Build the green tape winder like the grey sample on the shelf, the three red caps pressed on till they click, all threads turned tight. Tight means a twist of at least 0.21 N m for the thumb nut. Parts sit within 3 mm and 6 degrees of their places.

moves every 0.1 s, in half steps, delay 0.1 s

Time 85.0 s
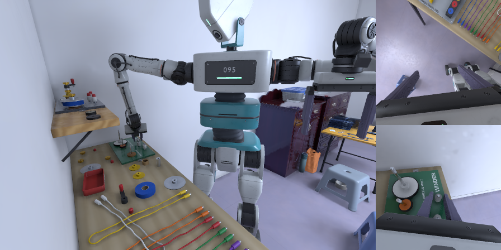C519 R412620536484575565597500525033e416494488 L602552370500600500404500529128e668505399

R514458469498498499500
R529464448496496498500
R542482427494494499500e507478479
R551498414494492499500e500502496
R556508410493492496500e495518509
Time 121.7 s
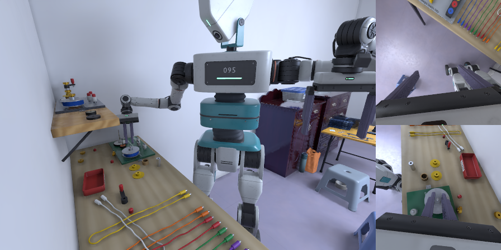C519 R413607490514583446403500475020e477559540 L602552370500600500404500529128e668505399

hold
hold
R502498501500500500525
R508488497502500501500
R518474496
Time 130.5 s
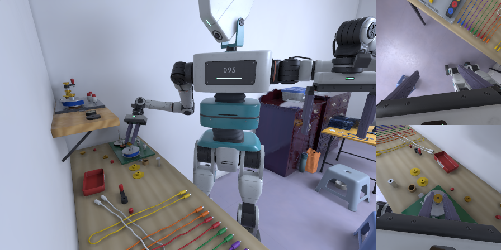C519 R412607490481574436404500527029e499566535 L602552370500600500404500529128e668505399

R502510501
R502514501501500498500
R502520501
R498514499
hold
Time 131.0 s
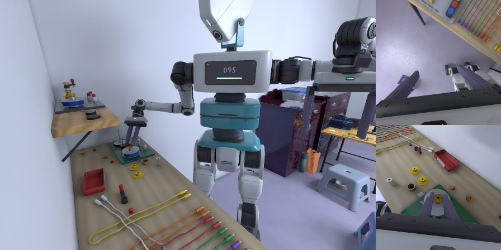C519 R412610490482574436404500527029e499567534 L602552370500600500404500529128e668505399

R498502499500500500500
hold
R498502499500500500512
hold
hold
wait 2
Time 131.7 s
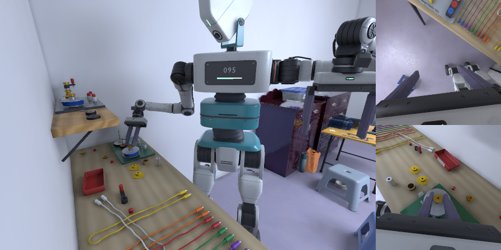C519 R412610490482574436404500527040e499567534 L602552370500600500404500529128e668505399

hold
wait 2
R502494501504498500500
R502490501511496497500
R502496501521492495500
R501504503531488493500
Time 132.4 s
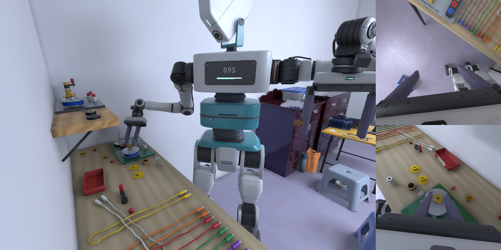C519 R412609490484577438403500526040e498566535 L602552370500600500404500529128e668505399

R501504503535488493500
R503506504535488493500
R503504504535488493500
R502504505537486494500
R500504504536486496500
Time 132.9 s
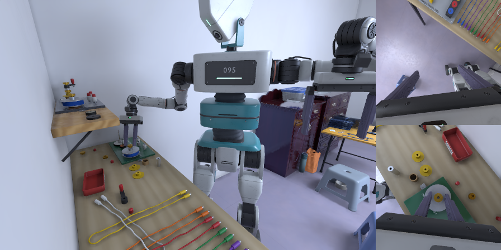C519 R413611491496594468401500513040e482558542 L602552370500600500404500529128e668505399

R500502504536488496500
R500500504533488497500
R499500502528490499500
R499504502519494499500
R501506503510496498500
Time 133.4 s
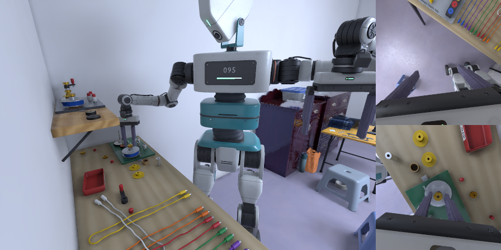C519 R412611492500600497400500502040e469554542 L602552370500600500404500529128e668505399

hold
R500502500
hold
hold
R501500498500454500500e491476513
R501500498500410500500e492478512
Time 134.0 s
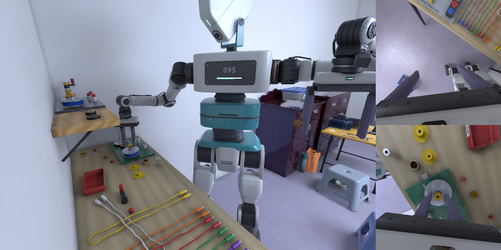C519 R412612492500600500400500501040e468554542 L602552370500600500404500529128e668505399

R500500500499396502500e500498500
R500500500499394502500e501498503
R500500500500394500500e499498502
R500500500500394500500e497496501
R500500500500394500500e500498500
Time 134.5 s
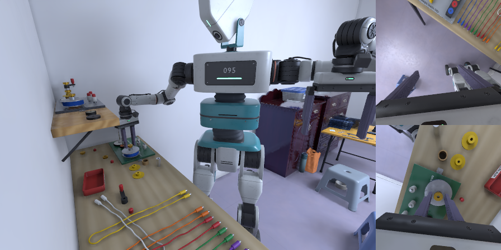C519 R412612492500600500448500414040e467550543 L602552370500600500404500529128e668505399

R500500500500394500500e502506496
R500500500500394500500e500500500
R500500500500394500500e499498502
R500500500500394500500e501504498
R500500500500394500500e500500500
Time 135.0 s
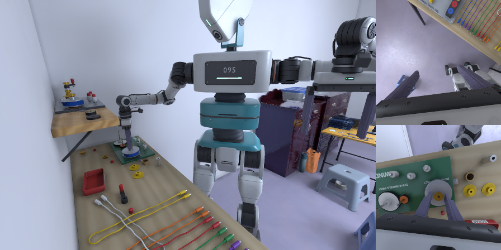C519 R412612492500600500545499411040e467551543 L602552370500600500404500529128e668505399

R500500500500394500500e499498502
R500500500500394500500e501504498
R500500500499394502500e502500501
R500500500499394502500e501496503
R500500500502394501500e499498502
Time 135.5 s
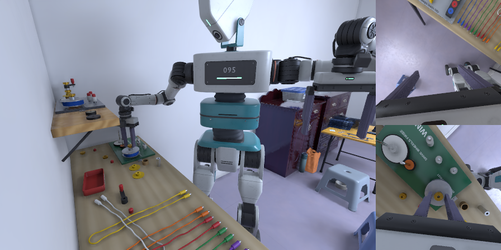C519 R412612492500600500600500490040e467550543 L602552370500600500404500529128e668505399

R500500500500394500500e498500499
R500500500500394500500e500502500
R500500500499394502500e503502499
R500500500499392502500e502500501
R500500500500398500500e501504498
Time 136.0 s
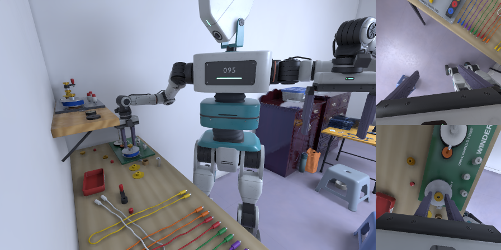C519 R412612492500600500561500579040e467550543 L602552370500600500404500529128e668505399

R500500500500426500500
R500500500500458500500
R500500500500482500500
hold
R500500500500500500500
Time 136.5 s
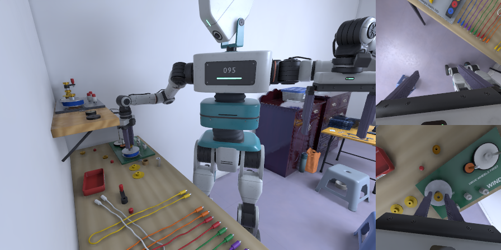C519 R412612492500600500517500599040e466549544 L602552370500600500404500529128e668505399

R500500500500500500478
hold
hold
hold
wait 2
R501500498500508500500
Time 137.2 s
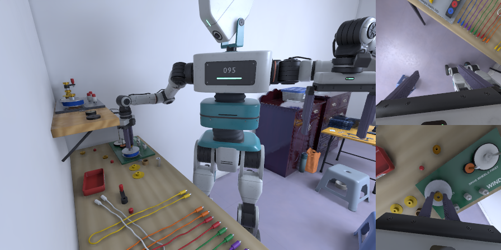C519 R412612492500600500517500599028e466549544 L602552370500600500404500529128e668505399

R501500498500546500500
R501500498500586500500e516542477
R499500497500604500500
R499500497500608500500
R499500497500608500500e508530480
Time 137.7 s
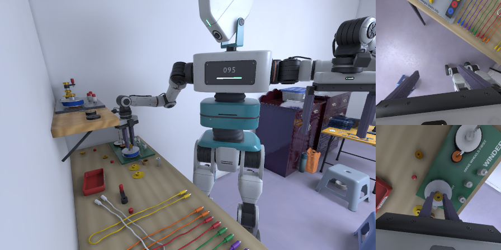C519 R413612492500600500572500569028e470558538 L602552370500600500404500529128e668505399

R499500497500608500500e504512493
R499500497500610500500e501504498
R499500497500610500500e499504497
R499500497500608500500e500500500
R499500497500608500500e499498502
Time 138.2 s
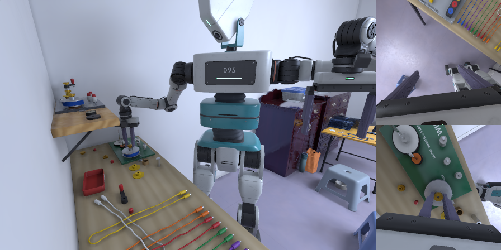C519 R413612492500600500597500474028e470560537 L602552370500600500404500529128e668505399

R499500497500608500500e501502498
R499500497500608500500e501504498
R499500497500610500500e500500500
R499500497500610500500e499500502
R498500499500608500500e501502498
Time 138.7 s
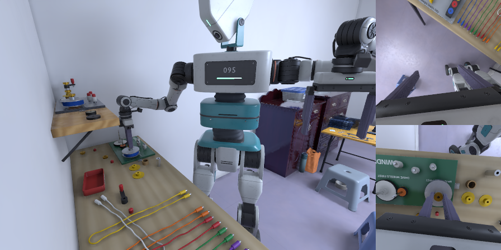C519 R413612492500600500538500408028e470560537 L602552370500600500404500529128e668505399

R498500499500608500500e502504496
R498500499500608500500e500500500
R498500499500608500500e499498502
R498500499500608500500e500502500
R498500499500608500500e501504498
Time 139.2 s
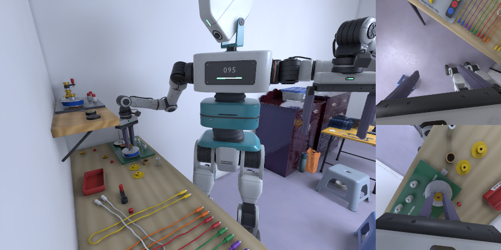C519 R413612492500600500441500419028e470560537 L602552370500600500404500529128e668505399

R498498499500608500500e500502500
R498498499500608500500e500498500
R498498499500608500500e502508492
R498498499500600500500
R498498499500562500500
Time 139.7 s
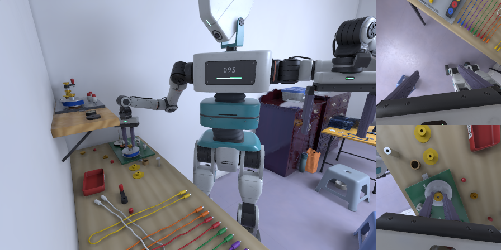C519 R413612492500600500402500518028e472564534 L602552370500600500404500529128e668505399

R500498500500522500500
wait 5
R498496499
hold
hold
R498496499500500500510
hold
hold
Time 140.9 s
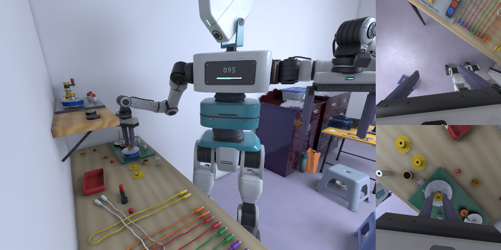C519 R413612492500600500407500535028e472565533 L602552370500600500404500529128e668505399

hold
hold
hold
R502502501500476500500
R502502501500434500500e491466529
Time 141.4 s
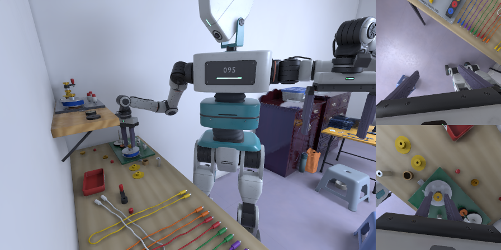C519 R412612492500600500404500529038e471564534 L602552370500600500404500529128e668505399

R502500501500406500500
R500500500500398500500
R500500500500396500500
R500500500500396500500
R500500500500396500500e492474516
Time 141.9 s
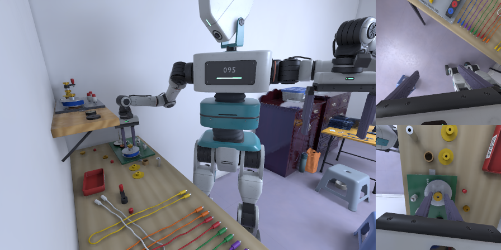C519 R412612492500600500415500447038e468554541 L602552370500600500404500529128e668505399

R500500500500396500500e494484511
R500500500500398500500e498494504
R500498500500398500500e504506497
R500500500500396500500e501502498
R500500500500396500500e500500500
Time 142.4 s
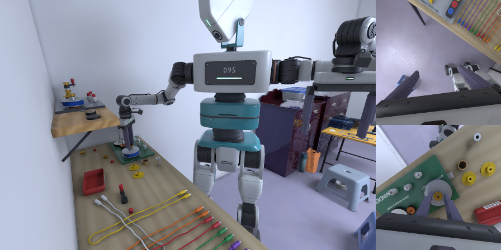C519 R412612492500600500497500400038e467551543 L602552370500600500404500529128e668505399

R500500500500396500500e500500500
R500500500500396500500e500500500
R502500501500396500500e501504498
R500500500500396500500e500502500
R500500500500396500500e497496501
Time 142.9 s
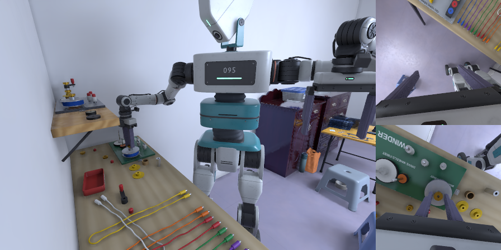C519 R412612492500600500587500451038e467551543 L602552370500600500404500529128e668505399

R500500500500396500500e500498500
R500500500500396500500e501504498
R500500500500398500500e500500500
R500500500499398502500e504500502
R500500500499396502500e501496503
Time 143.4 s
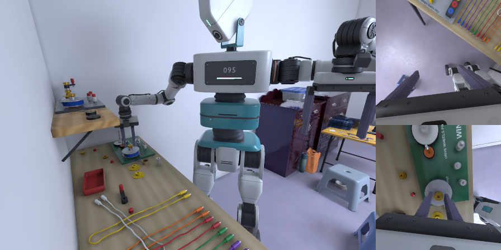C519 R412612492501600500593500536038e467550543 L602552370500600500404500529128e668505399

R499500502500396500500e500500500
R500500500500396500500e502506496
R500500500500396500500e500500500
R500500500499396502500e500500500
R500500500499414502500
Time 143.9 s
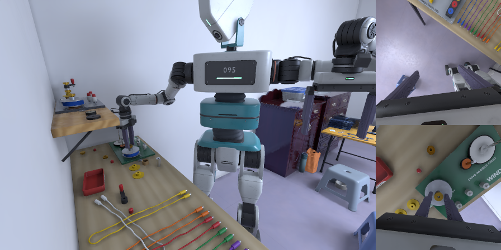C519 R412612492500600500511500599038e467550543 L602552370500600500404500529128e668505399

R500500500500444500500e496488507
R500502500500470500500
R500502500500488500500
R500500500
hold
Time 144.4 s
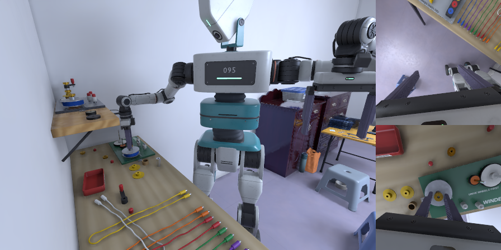C519 R412612492500600500483500599038e466548544 L602552370500600500404500529128e668505399

R500500500500502500481
hold
hold
hold
hold
hold
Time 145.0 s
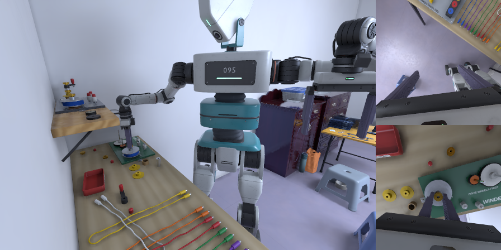C519 R412612492500600500484500599028e466548544 L602552370500600500404500529128e668505399

R500500500500524500500
R500500500500566500500
R501500498500596500500
R499500497500604500500e517550471
R499500497500606500500
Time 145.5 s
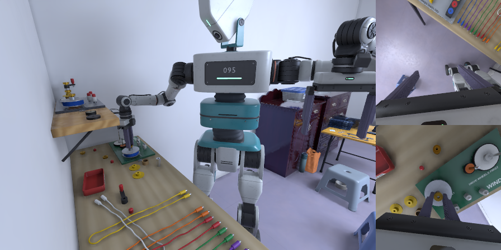C519 R412612492500600500536500593028e469556540 L602552370500600500404500529128e668505399

R499500497500606500500e509532478
R499500497500606500500e503512490
R499500497500606500500e500506496
R499500497500606500500e498502499
R499500497500606500500e499498502
